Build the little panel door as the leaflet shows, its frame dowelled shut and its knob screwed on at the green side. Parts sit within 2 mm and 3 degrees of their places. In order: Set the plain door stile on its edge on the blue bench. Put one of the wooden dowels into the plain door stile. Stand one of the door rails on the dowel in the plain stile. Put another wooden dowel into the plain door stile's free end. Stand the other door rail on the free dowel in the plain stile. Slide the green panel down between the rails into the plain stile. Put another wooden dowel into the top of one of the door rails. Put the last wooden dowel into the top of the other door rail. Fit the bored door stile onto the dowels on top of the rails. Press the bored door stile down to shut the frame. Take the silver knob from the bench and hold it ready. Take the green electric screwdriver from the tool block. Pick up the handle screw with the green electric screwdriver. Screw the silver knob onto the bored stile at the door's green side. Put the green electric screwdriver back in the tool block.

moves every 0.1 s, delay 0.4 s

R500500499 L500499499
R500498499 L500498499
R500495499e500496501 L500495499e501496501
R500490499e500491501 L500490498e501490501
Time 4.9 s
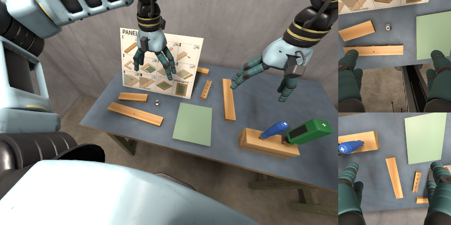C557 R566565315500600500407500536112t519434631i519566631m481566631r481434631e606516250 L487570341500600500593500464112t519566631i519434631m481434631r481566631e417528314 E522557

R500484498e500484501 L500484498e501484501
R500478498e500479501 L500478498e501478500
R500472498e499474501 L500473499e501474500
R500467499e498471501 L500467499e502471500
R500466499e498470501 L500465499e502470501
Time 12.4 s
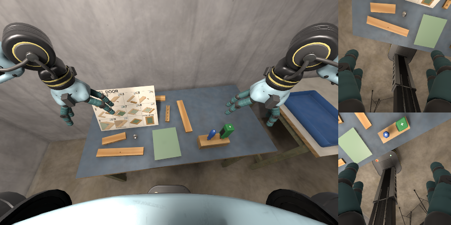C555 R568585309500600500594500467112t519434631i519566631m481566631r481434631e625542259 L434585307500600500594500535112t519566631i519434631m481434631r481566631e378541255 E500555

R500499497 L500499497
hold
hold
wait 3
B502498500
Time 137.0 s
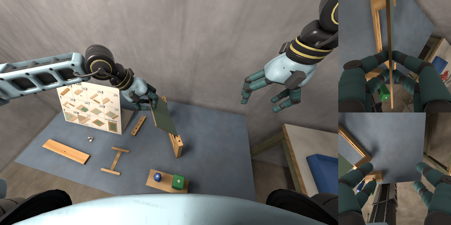C555 R567568309500600500595500468068t519458631i519542631m481542631r481458631e623540263 L484592324548587512583450525000t519501628i519487629m481488629r481501628e391544279 E500555

L513493503497500510500
L518492504496500513500
L522491505496500516500
L525492506495500518500
L528493507495500520500
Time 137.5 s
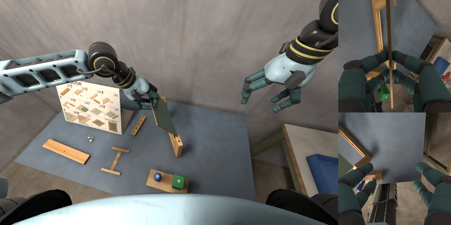C555 R567568309500600500595500468068t519458631i519542631m481542631r481458631e623540263 L485592325545589511585454526000t519501628i519487629m481488629r481501628e393543282 E500555

L529494507494500521500
L529495507494500521500
L526497506495500519500
L522499504496500515500
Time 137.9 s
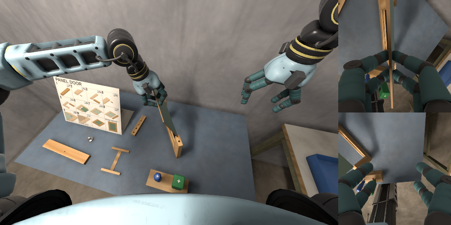C555 R567568309500600500595500468068t519458631i519542631m481542631r481458631e623540263 L491590327530595506591469528000t519501628i519487629m481488629r481501628e405538290 E500555

L514499502498500510500
hold
hold
hold
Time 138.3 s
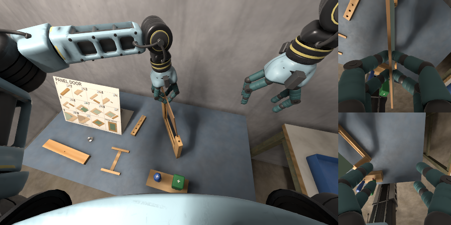C555 R567568309500600500595500468068t519458631i519542631m481542631r481458631e622540263 L499589329508600499595493529000t519501628i519487629m481488629r481501628e424533298 E500555

hold
hold
hold
L500506499
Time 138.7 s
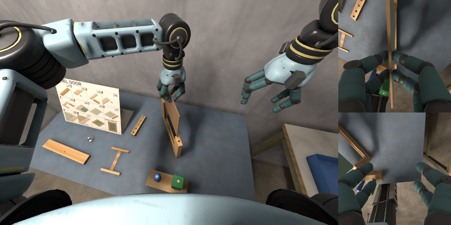C555 R567568308500600500595500468068t519458631i519542631m481542631r481458631e622540263 L502589330499600497596502529000t519501628i519487629m481488629r481501628e433532299 E500555

L500514499500500501500e504503501
L500524499
L500532499
L500539499
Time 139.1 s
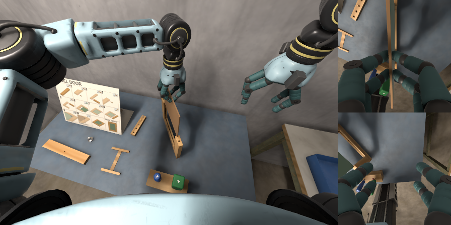C555 R567568309500600500595500468068t519458631i519542631m481542631r481458631e622540263 L503589330499600497596502529000t519501628i519487629m481488629r481501628e433532299 E500555

L499544499
L499547499500500500500
L499548498
L499548498t500484490
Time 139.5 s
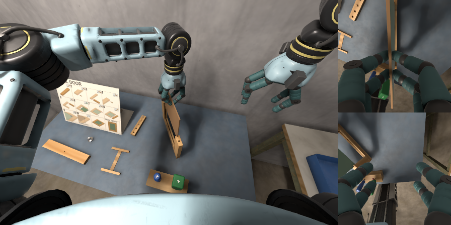C555 R567568309500600500595500468068t519458631i519542631m481542631r481458631e622540263 L503595331498600497596503529000t519501628i519487629m481488629r481501628e434534300 E500555

L499547498
L498542498
L498534499
L499525499
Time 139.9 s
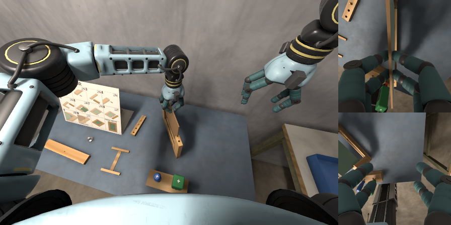C555 R567568309500600500595500468068t519458631i519542631m481542631r481458631e622540263 L503609331498600496596503529000t519501628i519487629m481488629r481501628e435540301 E500555

L499518499
L499513498
L499509498
L499506499
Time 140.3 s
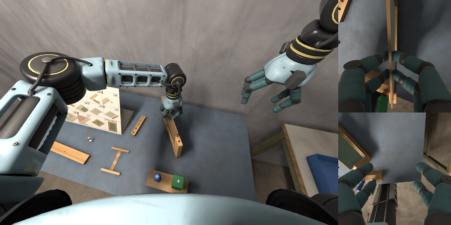C555 R567568309500600500595500468068t519458631i519542631m481542631r481458631e622540263 L503623330498600496596503529000t519501628i519487629m481488629r481501628e436547302 E500555

L499503499
hold
hold
hold
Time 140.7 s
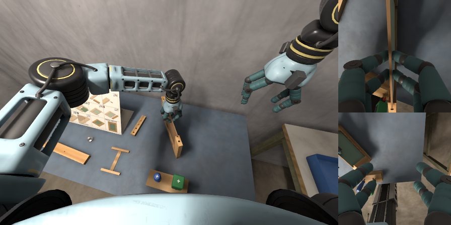C555 R567568309500600500595500468068t519458631i519542631m481542631r481458631e622540263 L503628330498600496596503529000t519501628i519487629m481488629r481501628e437550302 E500555

Lt500492496i500517492m500520490r500482489
L499500499t500501500i500500501m500500501r500500501
Lt500502500i500498500m500498500r500502500
L499497499t500504500i500496500m500496500r500504500
L499487499t500514501i500490500m500491500r500514500
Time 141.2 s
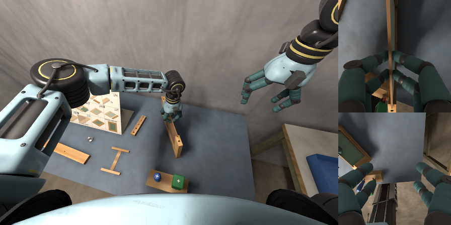C555 R567568309500600500595500468068t519458631i519542631m481542631r481458631e622540263 L503629331498600497596503529000t519502628i519487629m481487630r481502628e437550303 E500555

L497475499t500517502i500487501m500488500r500518501
L486466501500503500500i500492502m500493501r500514502
L472464504500506500500t500506502i500499502m500500501
L451470508500510499500t500502501i500505501
L435479512500514499500e449485488
L423489514500516499500i500503500e442491483
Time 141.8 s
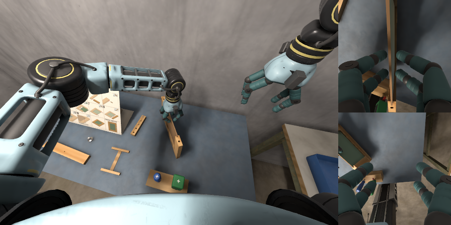C555 R567568309500600500595500468068t519458631i519542631m481542631r481458631e622540263 L503626330498600497596503529019t519514629i519478630m481479630r481513629e437549302 E500555

L419498515500518500500
L422512514501519500500
L428527512501520500500
L441546510501520500500
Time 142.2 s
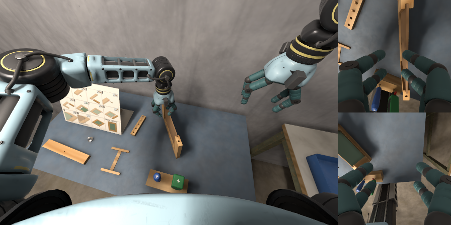C555 R567568309500600500595500468068t519458631i519542631m481542631r481458631e622540263 L491616333499600497598502521025t519520631i519478631m481479631r481520631e425543300 E500555

L454561507501519500500
L464572505501519500500
L470577504501518500500
L474578504501517499500e506534501
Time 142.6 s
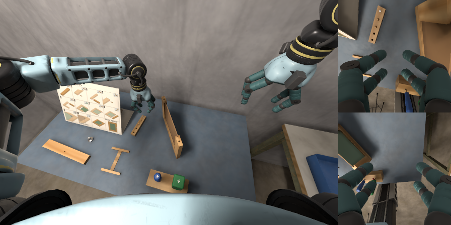C555 R567568309500600500595500468068t519458631i519542631m481542631r481458631e623540263 L467619337499600498600501501025t519520631i519479631m481479631r481520631e409544294 E500555

L477576503502516499500
L483567502502512499500
L489555500502508500500
L495536499
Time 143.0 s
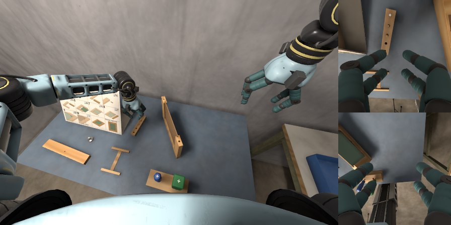C555 R567568309500600500595500468068t519458631i519542631m481542631r481458631e623540263 L454639340499600498598500480025t519520631i519479631m481479631r481520631e404553291 E500555

hold
L500507499
hold
hold
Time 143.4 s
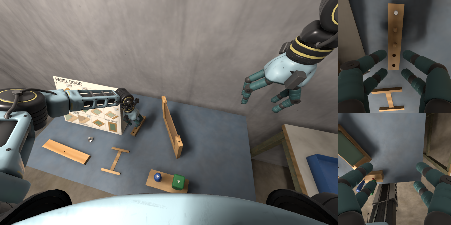C555 R567568309500600500595500468068t519458631i519542631m481542631r481458631e623540263 L448661341500600499594500466025t519520631i519479631m481479631r481520631e407564291 E500555

hold
hold
hold
hold
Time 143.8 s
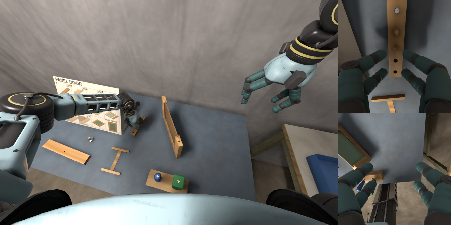C555 R567568309500600500595500468068t519458631i519542631m481542631r481458631e623540263 L448666341500600500594500465025t519520631i519479631m481479631r481520631e409566292 E500555

L501499499
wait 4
L500504499t500496500i500505500m500505500r500496500
L500509499
L500513499t500496500i500505500m500505500
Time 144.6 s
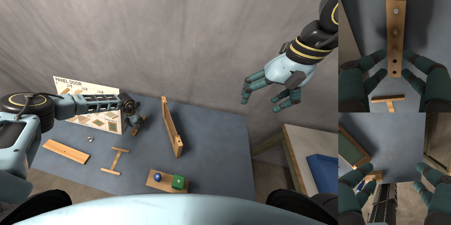C555 R567568309500600500595500468068t519458631i519542631m481542631r481458631e623540263 L448666341500600500594500465025t519520631i519479631m481479631r481520631e409566292 E500555

L500513499t500496500i500505500m500505500r500496500
L500510499t500496500i500505500m500505500r500496500
Lt500496500i500505500m500505500r500496500
Lt500496500i500505500m500505500r500496500
Lt500496500i500505500m500505500r500496500
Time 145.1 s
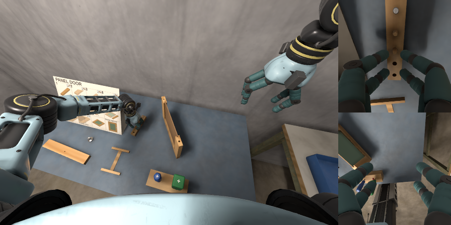C555 R567568309500600500595500468068t519458631i519542631m481542631r481458631e623540263 L448668341500600500594500465016t519516631i519484631m481484631r481516631e410568292 E500555

Lt500496500i500505500m500505500r500496500
Lt500501500i500501500m500505500r500496501
Li500500499m500504500r500496500
Lm500503500r500496500
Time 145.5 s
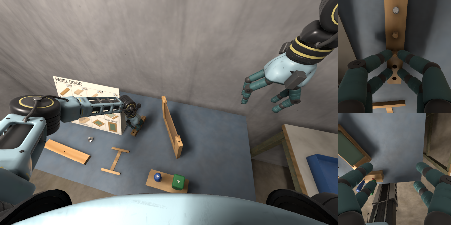C555 R567568309500600500595500468068t519458631i519542631m481542631r481458631e623540263 L448671341500600500594500465006t519511631i519489631m481489631r481512631e411569292 E500555

Lt500497499i500505498m500503498r500497498
Lt500493498i500511496m500508496r500492496
Lt500490496i500516493m500513493r500487493
Lt500490496i500516493m500514493r500487493
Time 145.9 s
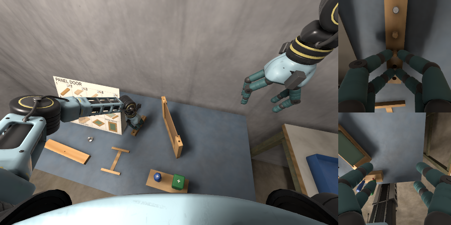C555 R567568309500600500595500468068t519458631i519542631m481542631r481458631e623540263 L448670341500600500594500465007t519512631i519489631m481494631r481508631e411569292 E500555

hold
hold
L501483498
L505467495
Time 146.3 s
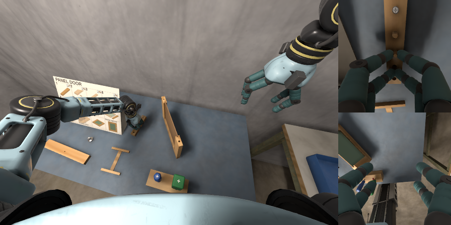C555 R567568309500600500595500468068t519458631i519542631m481542631r481458631e623540263 L448671341500600500594500465003t519510631i519491631m481495630r481507630e411569292 E500555

L515452487
L527445477
L538441469
L544440465
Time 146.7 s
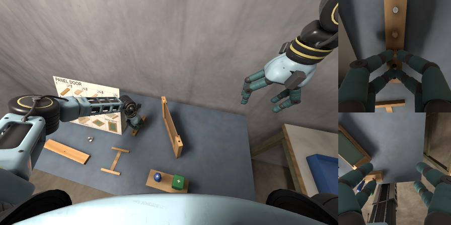C555 R567568309500600500595500468068t519458631i519542631m481542631r481458631e623540263 L448669341500600500594500465003t519510631i519492631m481495630r481506630e411569292 E500555

L547440462e503469505
L548441461
L549441460
L549442460
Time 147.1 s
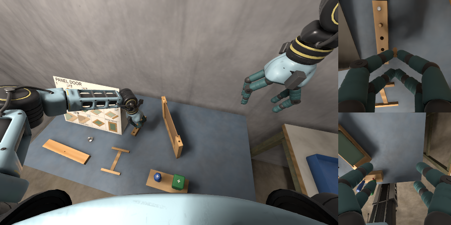C555 R567568309500600500595500468068t519458631i519542631m481542631r481458631e623540263 L457652334500600501594500465003t519510631i519492631m481495630r481506630e406560291 E500555

L549442460
L549443459
L552449457
L556457454
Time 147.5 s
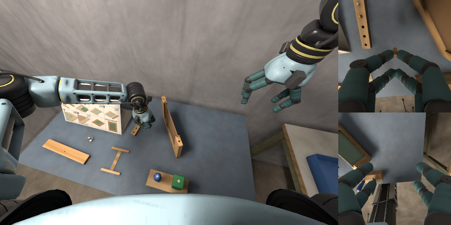C555 R567568309500600500595500468068t519458631i519542631m481542631r481458631e623540263 L472633323500600501594501465003t519510631i519492631m481495630r481506630e407550293 E500555

L560471451e552486515
L561485450e558492514
L551502458e553498510
L537515469
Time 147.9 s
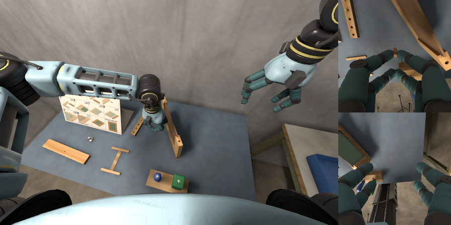C555 R567568309500600500595500468068t519458631i519542631m481542631r481458631e623540263 L488616311500600501594501465003t519510631i519492631m481495630r481506630e414543296 E500555

L521516482
L509511491
hold
hold
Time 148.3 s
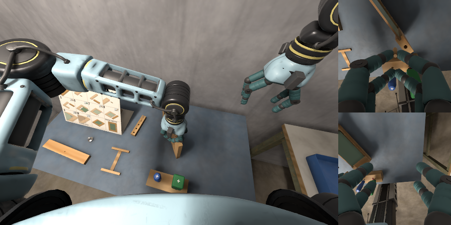C555 R567568309500600500595500468068t519458631i519542631m481542631r481458631e622539263 L506612298499600501594501465003t519510631i519492631m481495630r481506630e430539301 E500555

hold
hold
hold
hold
